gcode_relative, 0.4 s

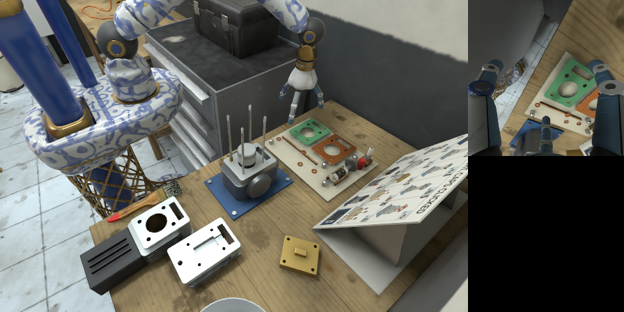R 501 -338 79, -1 0 -100, 0 -100 0, 142, tips 0 -81 147, 70 40 147, -70 41 147. Base. Camera -74 -826 622, 36 58 -73, 82 -56 -4

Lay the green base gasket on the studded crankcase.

G91 G1 X-0.6 Y0.3 Z-11.4
M100 (middle) 0.1 -1.2 0.1
